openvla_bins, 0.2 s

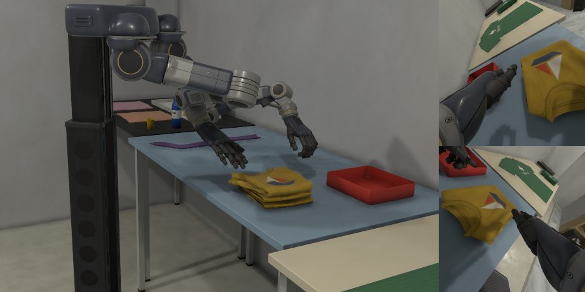R 4 56 1606, 6 94 32, 72 18 -67, 30, tips 55 104 74, 27 144 97, 4 153 102, -17 144 98, -40 123 85. L 253 35 1717, -12 98 18, -61 -21 76, 0, tips 64 -95 80, 23 -81 105, 5 -84 111, -13 -78 106, -32 -69 91. Base. Camera 564, 2 -97 -25

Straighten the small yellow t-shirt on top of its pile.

120 128 129 127 114 127 78 128 128 128 128 128 128 128 128 128 128 128 128 128 128 128 126 128 129 129 112 122 0 128 128 128 128 128 128 128 128 128 128 128 128 128 128 128 128 128 128
